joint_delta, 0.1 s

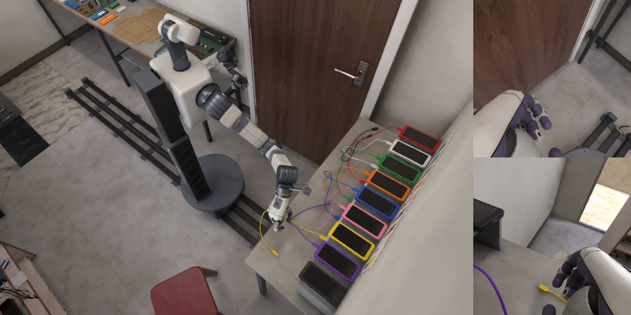R joints 28 26 92 109 -56 -86 52, 2 -738 917, 2 -37 -93, -98 -20 6, 13, tips 17 27 107, 17 67 108, 7 43 74, -10 40 66, -21 39 60. L joints 15 27 -27 126 52 -96 54, 365 63 841, -51 -44 -74, -86 21 46, 14, tips 17 -26 106, 17 -67 108, 7 -43 74, -10 -40 66, -21 -39 60. Torso joints 662. Base. Camera -317 -1032 2104, 26 48 -84, 79 -60 -10

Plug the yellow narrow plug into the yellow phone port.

R468524590491569525450499t500500500i500500500m499500500r500500501l500500500 L500500499499499501499501t500501501i500500500m500500500r500500500l501500499 B500500500
